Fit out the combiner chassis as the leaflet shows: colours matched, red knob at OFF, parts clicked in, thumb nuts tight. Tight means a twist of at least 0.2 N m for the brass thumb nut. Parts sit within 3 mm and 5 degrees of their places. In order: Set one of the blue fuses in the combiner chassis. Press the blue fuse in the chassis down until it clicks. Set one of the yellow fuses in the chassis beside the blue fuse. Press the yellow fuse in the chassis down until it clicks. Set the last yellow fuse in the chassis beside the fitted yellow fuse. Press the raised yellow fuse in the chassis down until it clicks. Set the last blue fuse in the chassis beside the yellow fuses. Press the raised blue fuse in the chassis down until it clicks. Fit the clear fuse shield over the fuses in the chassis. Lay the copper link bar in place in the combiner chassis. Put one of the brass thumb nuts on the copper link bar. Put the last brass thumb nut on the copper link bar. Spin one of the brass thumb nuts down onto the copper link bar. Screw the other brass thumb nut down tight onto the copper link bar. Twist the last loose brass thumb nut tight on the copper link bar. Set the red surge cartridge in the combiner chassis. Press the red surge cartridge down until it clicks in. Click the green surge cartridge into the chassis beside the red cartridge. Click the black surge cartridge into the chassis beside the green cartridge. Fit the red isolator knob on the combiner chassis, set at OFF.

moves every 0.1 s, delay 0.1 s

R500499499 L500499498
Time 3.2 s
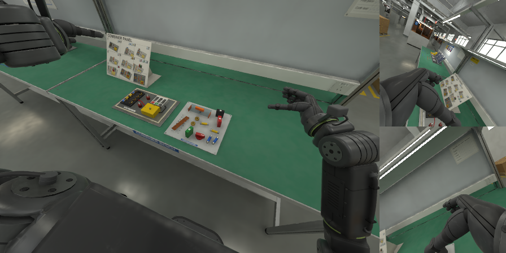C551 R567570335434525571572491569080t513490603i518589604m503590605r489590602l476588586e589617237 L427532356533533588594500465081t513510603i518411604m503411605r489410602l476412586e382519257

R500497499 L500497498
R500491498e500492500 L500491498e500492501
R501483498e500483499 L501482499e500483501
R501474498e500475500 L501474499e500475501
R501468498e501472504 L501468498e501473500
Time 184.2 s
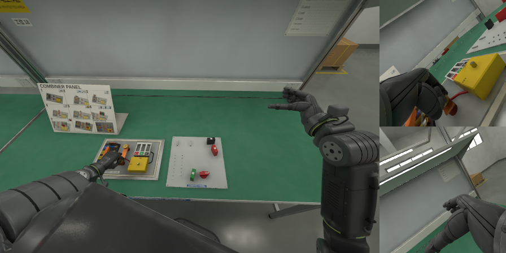C551 R567570335434526571572491569080t513490603i518589604m503590605r489590602l476588586e588617237 L410664327515591538466541415000t517463567i514453606m505463563r492467556l481467550e406609223

L495500483
L495499483i502512496
L497500485i501509497
L499500490i500503499
Li499497501
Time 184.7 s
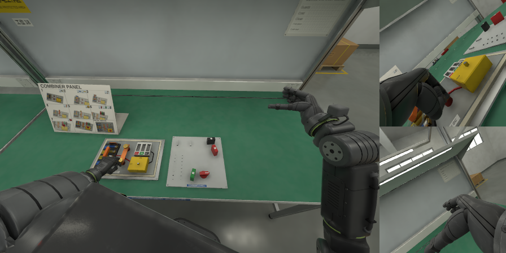C551 R567570335435526571572490569080t513490603i518589604m503590605r489590602l476588586e589617237 L410664321515591538466541415000t517463567i515463603m505463563r492467556l481467550e409608219

Li499497501
hold
L501499499
L500498499
L500492499
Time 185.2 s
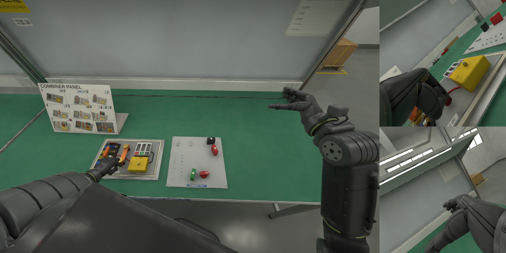C551 R567570335434526571572491569080t513490603i518589604m503590605r489590602l476588586e588617237 L410664321515591538466541415000t517463567i515462604m505463563r492467556l481467550e409608218

L500486499
L501481499
L501480499
L500485499
hold
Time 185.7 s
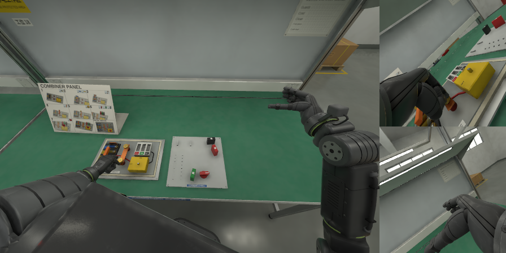C551 R567570335435526571572491569080t513490603i518589604m503590605r489590602l476588586e588617237 L410657321515591538466541415000t517463567i515462604m505463563r492467556l481467550e406604217

hold
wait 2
Lt500499506i499491503m500500503
Lt499505522i499479504m499497518
Lt497525535i500462503m499478536
Lt496545529i503462500m501456537
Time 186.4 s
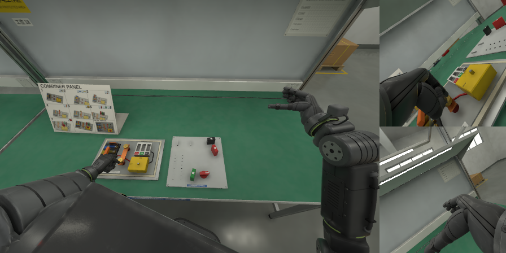C551 R567570335435526571572491569080t513490603i518589604m503590605r489590602l476588586e588617237 L410657321515591538466541415000t517465582i514449607m504463575r492467556l481467550e405604216

Lt497540514i505470497m501453522l501500500
Lt498524501i504483496m501468506
Lt499510498i503491497m500486499
Lm500495499
hold
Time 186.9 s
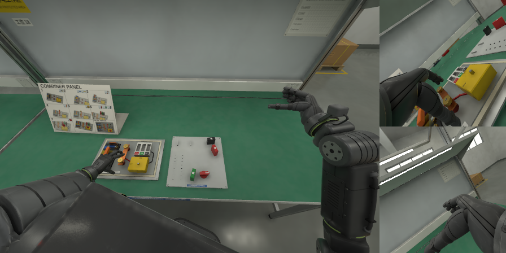C551 R567570335435526571572491569080t513490603i518589604m503590605r489590602l476588586e588617237 L410657321515591538466541415081t513509604i519415605m505411605r492467556l482467550e405604216

Lt500494501i501500500m500503500
L500498501497497500500t500488501i501506500m500509500e495496502
L500496504493494500500t500486501i500510500m500513500e494496503
L500494506489490500500t500488500i500508499m500512500e495500505
L499493508487488501500t500488500i500508499m500512500e500506508
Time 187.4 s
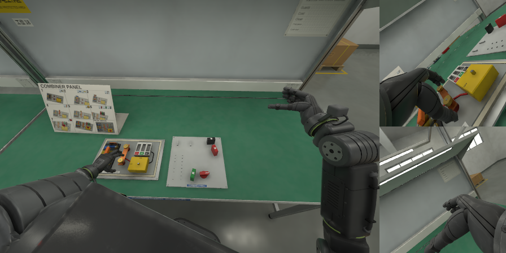C551 R567570335435526571572491569080t513490603i518589604m503590605r489590602l476588586e588617237 L410656322513594532471535411060t513496605i520424606m505423605r492467556l482467550e404603217

L498493510486486502500t500494500i500510500m500512500
L498493511485485502500t500494500i500506500m500505500
L498496510485484503500t500496500i500505500m500505500
L498498510485483503500t500499500i500501500m500501500
L498501509486484504500t500495499i500503499m500504499r500499498l500500499
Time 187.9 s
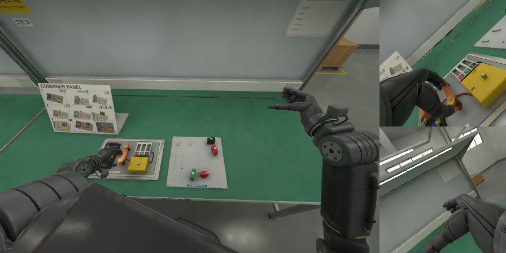C551 R567570335435526571572491569080t513490603i518589604m503590605r489590602l476588586e588617237 L409654326505599512492513401041t513487605i520434605m505434605r492467556l482467550e408611224

L498503508488486504500t500501500i500501500m501500500r499500500
L498507506492490504500t500496500i500503500m500502500r499500500
L499510503495494502500t500500501i500501500m500500501r500500501
L500509500t500496500i500502500m500502500
Lt500501500i500499500m500500501
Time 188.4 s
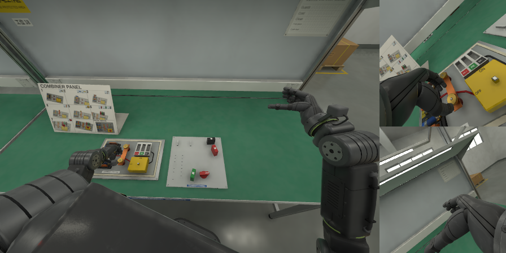C551 R567570335435526571572491569080t513490603i518589604m503590605r489590602l476588586e588617237 L408657328500600500506500400036t513485605i520436605m505436605r492466556l482467550e411616230

L500501499i500499500m500499500
Lm500499500
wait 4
L499499499
hold
hold
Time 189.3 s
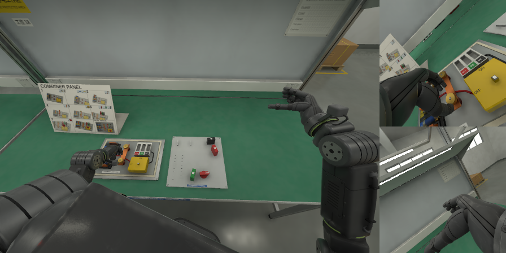C551 R567570335435526571572491569080t513490603i518589604m503590605r489590602l476588586e588617237 L408658328500600500506500400037t512485605i520435605m505436605r492466556l482467550e411616231

hold
L500505498
L500511498500500501500
L500515498
L500514498
L501509498
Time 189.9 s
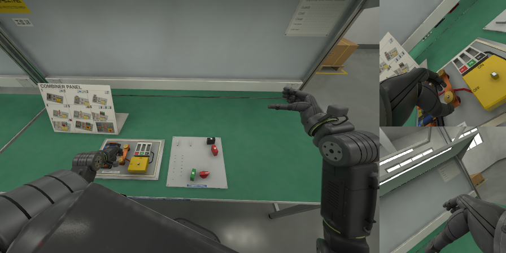C551 R567570335435526571572491569080t513490603i518589604m503590605r489590602l476588586e588617237 L408662328499600500506500400037t512485605i520435605m505436605r492466556l482467550e412617231

hold
L500501499
Lt500497500i500502500m500503500
Lt500495500i500504500m500505500
Lt500495500i500504500m500505500
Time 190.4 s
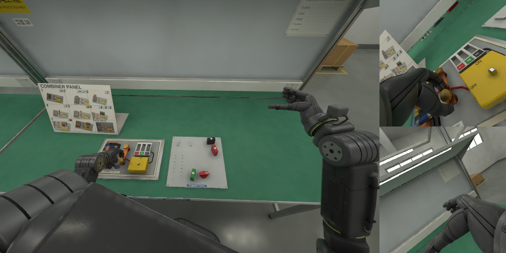C551 R567570335435526571572491569080t513490603i518589604m503590605r489590602l476588586e588617237 L408664328499600500506500400035t513484605i520436605m505437605r492466556l482467550e413617231

Lt500495500i500504500m500505500
Lt500496500i500504500m500505500
Lt500495500i500504500m500505500
Lt500498500i500504500m500505500
Lt500500499i500504500m500501499
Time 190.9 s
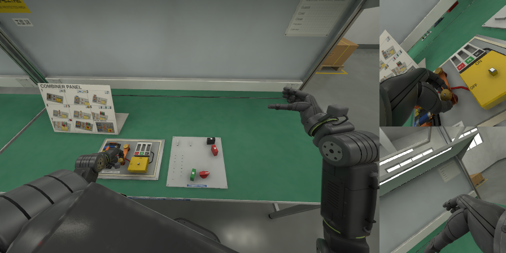C551 R567570335435526571572491569080t513490603i518589604m503590605r489590602l476588586e588617237 L408664328499600500506500400022t513478605i520443605m505444606r492466556l482467550e413617231

Li500502500m500500499
Lt501487497i499504499m500507498r500500499
Lt502475492i499509497m499512495r500500497l500500498
Lt503475492i499510497l501500498
L500499499500501500500t503478492m499512495l501500498
L500499499500506500500t503478492r500500498l501500498
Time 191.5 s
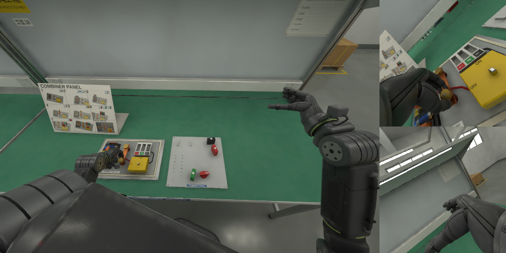C551 R567570335435526571572491569080t513490603i518589604m503590605r489590602l476588586e588617237 L408664328499600500506500400019t512476604i520445605m505446605r492466553l482467548e413617231

L500499499500512500500t503477492i498510497r500500498
L500499499500516500500r500500498l500500498
L500499499500517500500i498511496r500500498l500500498
L500499499500517500500t502479492i499510497m501510496r500500498
L501499499500517500500t500479493r500500498l500499498
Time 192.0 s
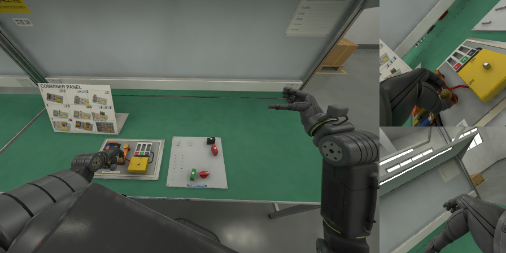C551 R567570335434526571572491569080t513490603i518589604m503590605r489590602l476588586e589617237 L408664328499600500487500401018t514476604i519445605m504447605r492467550l483467545e404611232

L501499499500517500500
L501499499500516500500t498476491i499512496m500511495r499499498
L501499499500511500500t499473489i498513496m499512495l500499499
Lt499471487i498514495m499514494
Lr500499499
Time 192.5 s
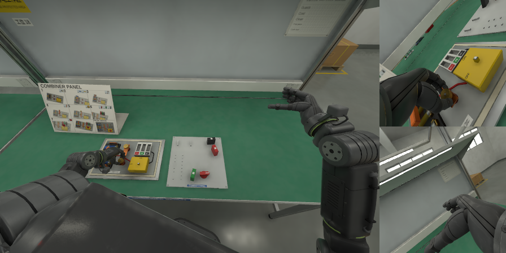C551 R567570335435526571572491569080t513490603i518589604m503590605r489590602l476588586e589617237 L408664328499600500465500406017t515476604i520445605m505447605r491466548l482466543e397606234

Lt498471487m500513494
Li498514495r500499500
L501499499500501500500
L501499499500505500500
L501499499500510500500
L501499499500514500500
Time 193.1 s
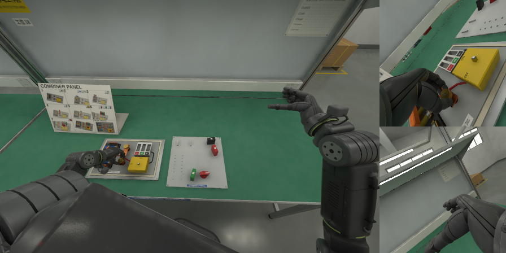C551 R567570335435526571572491569080t513490603i518589604m503590605r489590602l476588586e589617237 L408664328499600500460500408017t515475604i520445605m504447605r492465547l482465543e395605235

L501499499500516500500t497472487r500499499
L501499499500516500500
L501499499500515500500
L501499499500510500500t496472487
hold
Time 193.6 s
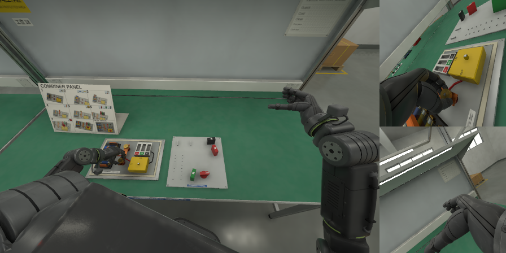C551 R567570335435526571572491569080t513490603i518589604m503590605r489590602l476588586e589617237 L408664328499600500442500418017t516475604i520445605m504447605r492464547l482465543e391601239

hold
Lt494472488
hold
L501499499500501500500
L501499499500506500500
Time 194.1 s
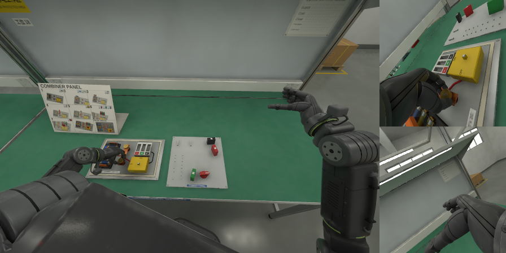C551 R567570335435526571572491569080t513490603i518589604m503590605r489590602l476588586e589617237 L408664328499600500441500420017t515476604i520445605m504447605r492464547l482465543e391600240

L501499499500511500500
L501499499500514500500
L501499499500515500500t494472487
L501499499500516500500
L501499499500515500500
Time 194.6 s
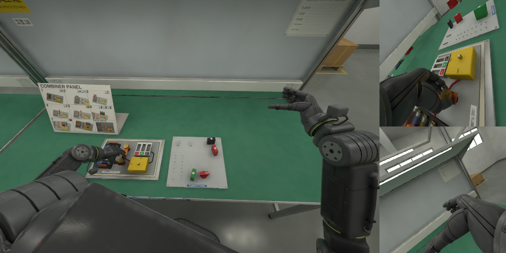C551 R567570335435526571572491569080t513490603i518589604m503590605r489590602l476588586e589617237 L408664328499600500427500432017t515476604i519445605m504447605r492464547l482465543e389599243

L501499499500511500500
Lt492472487
hold
hold
L501499498500503500500
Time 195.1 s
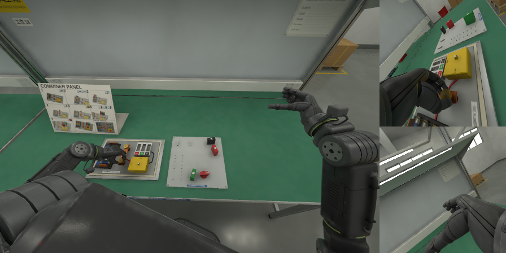C551 R567570335435526571572491569080t513490603i518589604m503590605r489590602l476588586e589617237 L408664328500600500421500439017t514476604i519445605m504448605r492464547l482465543e388598246

L501499498500506500500
L501499498500507500500
L501499498500508500500
L501499498500508500500
L501499498500508500500t491472487i499515495
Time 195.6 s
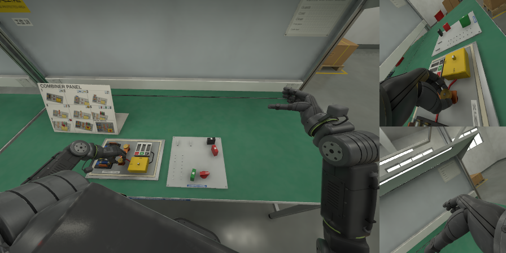C551 R567570335435526571572491569080t513490603i518589604m503590605r489590602l476588586e589617237 L408664328500600500417500445017t514476604i519444605m504448605r492464547l482465543e388598247

L502499498500508500500
L502498496500507500500t514479491i498513495
Lt513491498i497514496m500511495
hold
Lt512491497i498513495m500513494
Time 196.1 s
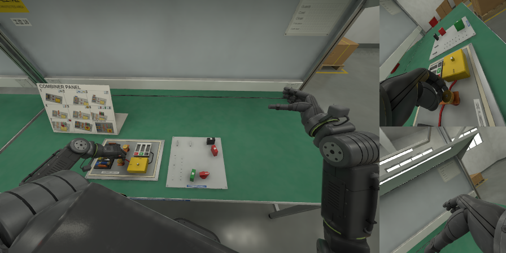C551 R567570335435526571572491569080t513490603i518589604m503590605r489590602l476588586e588617236 L408664328500600501412500453000t503455596i519449605m505451604r492464547l482465543e386598248

Lt512490496i498515494m500515493
Li498516494
hold
L498500495t509498500i499509497m504510495r500501501l500500501
L498499495t506515505i500496499m505496498r500502506l500501503
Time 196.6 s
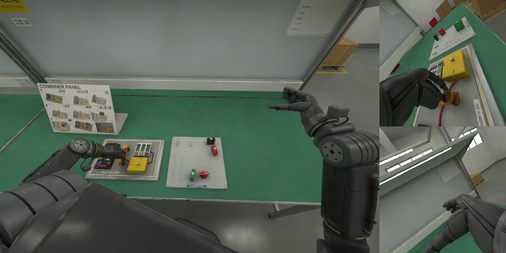C551 R567570335434526571572491569080t513490603i518589604m503590605r489590602l476588586e588617236 L408663328500600501412500453000t502455597i519449605m500452605r492464547l482465543e386598248

L498498495t506528507i501488500m504486500r500501505l501502506
L498497495t507532507i501487500m501485500r500501503l500501504
Lt510534507m501489501r500500502
Lt513528503i500497500l500500501
Lt507508501r500500502l500500501
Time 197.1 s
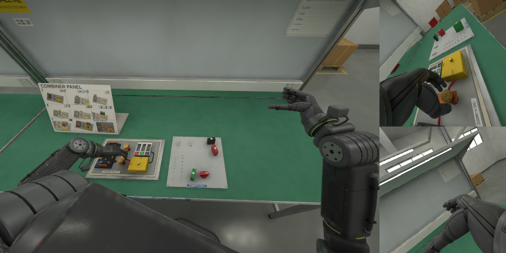C551 R567570335435526571572490569080t513490603i518589604m503590605r489590602l476588586e589617237 L408663328500600500412500453043t512491604i520435605m505436605r492466553l482467548e387597249

Lt501496500l500500501
Lt498492500r500500502l500500501
Lt498494500
Ll501500501
L501499498
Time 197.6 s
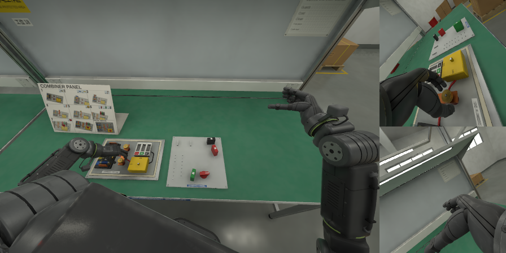C551 R567570335435526571572491569080t513490603i518589604m503590605r489590602l476588586e588617237 L408663328500600500412500453038t513486604i520436605m505436605r492466555l482467549e387597249

L501499498
hold
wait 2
L501501499500501500500
L501502499500498500500
L501502499500482500500
